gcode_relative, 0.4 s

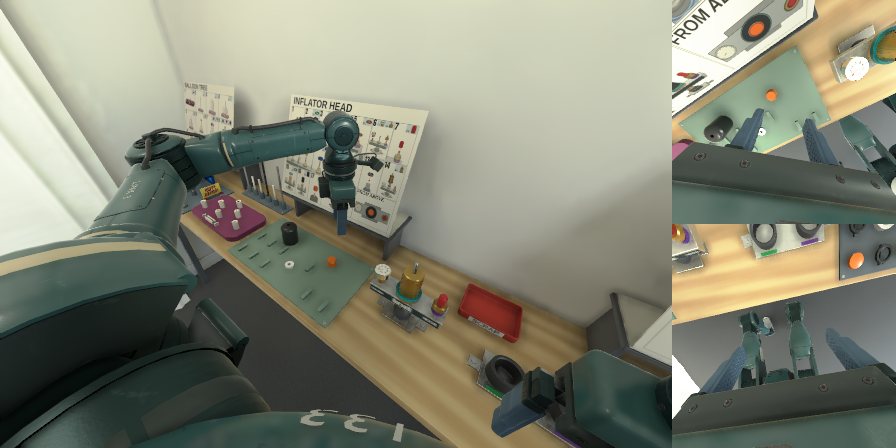R 243 -99 216, 0 0 -100, 0 -100 0, 110. L 448 312 177, 0 0 -100, -70 -71 0, 55. Base. Camera 98 53 496, 63 49 -60, 61 -79 0

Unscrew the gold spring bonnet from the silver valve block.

T2 G91 G1 X-4.7 Y-92.0 Z2.1 A-0.3 B-0.3 C-16.8 S55.2
